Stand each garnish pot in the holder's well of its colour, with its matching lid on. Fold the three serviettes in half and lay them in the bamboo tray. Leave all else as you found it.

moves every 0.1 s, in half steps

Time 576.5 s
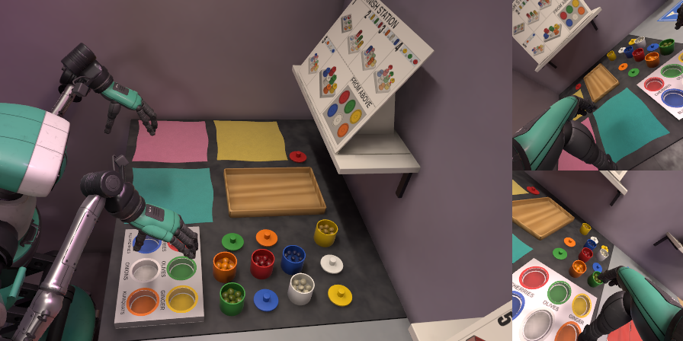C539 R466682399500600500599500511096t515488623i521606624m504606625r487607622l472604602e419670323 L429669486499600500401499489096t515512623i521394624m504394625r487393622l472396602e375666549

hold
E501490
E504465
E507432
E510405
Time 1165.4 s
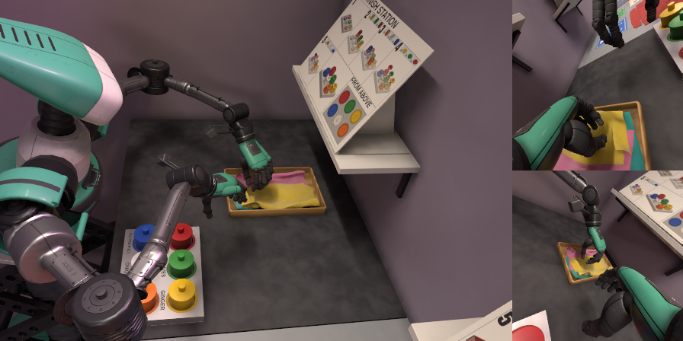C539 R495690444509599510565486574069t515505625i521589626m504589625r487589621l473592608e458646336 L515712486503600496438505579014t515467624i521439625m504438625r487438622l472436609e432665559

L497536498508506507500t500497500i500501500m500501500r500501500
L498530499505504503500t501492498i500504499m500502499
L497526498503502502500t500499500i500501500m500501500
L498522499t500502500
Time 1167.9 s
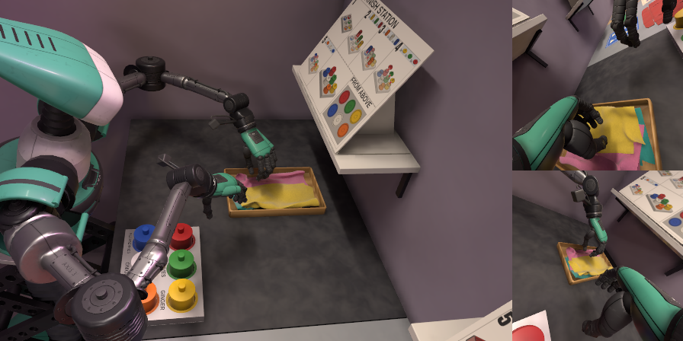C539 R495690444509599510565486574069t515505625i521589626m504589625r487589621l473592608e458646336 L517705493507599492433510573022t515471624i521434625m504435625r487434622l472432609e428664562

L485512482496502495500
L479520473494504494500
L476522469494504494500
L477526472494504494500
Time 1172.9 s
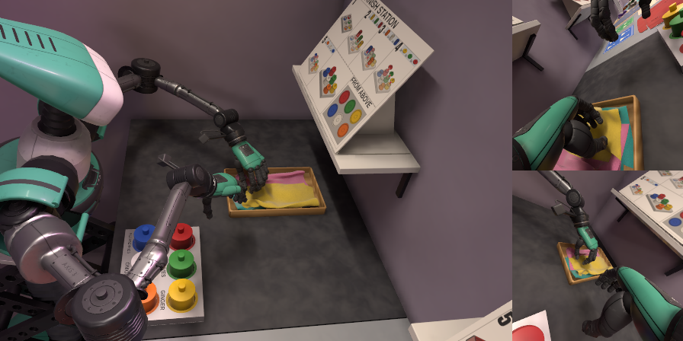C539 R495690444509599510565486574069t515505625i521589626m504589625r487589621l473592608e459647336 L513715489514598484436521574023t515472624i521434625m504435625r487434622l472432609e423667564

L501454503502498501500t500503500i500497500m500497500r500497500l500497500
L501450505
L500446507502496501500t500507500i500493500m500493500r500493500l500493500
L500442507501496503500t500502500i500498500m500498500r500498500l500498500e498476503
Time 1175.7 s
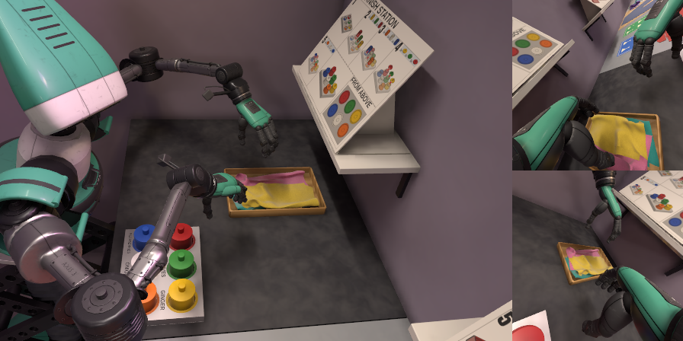C539 R495690444509599510565486574069t515505625i521589626m504589625r487589621l473592608e458646336 L514682495510599490428514568080t515501625i521406626m504406625r487406622l473405607e425657564

hold
hold
hold
hold
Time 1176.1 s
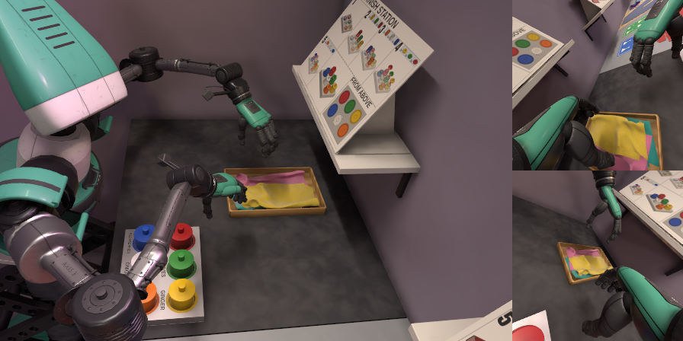C539 R495690444509599510565486574069t515505625i521589626m504589625r487589621l473592608e458646336 L514682495510599490428514568080t515501625i521406626m504406625r487406622l473405607e425657564

hold
hold
hold
hold
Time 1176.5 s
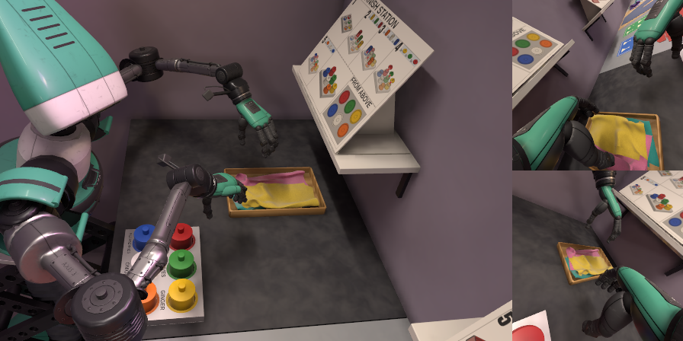C539 R495690444509599510565486574069t515505625i521589626m504589625r487589621l473592608e458646336 L514682495510599490428514568080t515501625i521406626m504406625r487406622l473405607e425657564

done
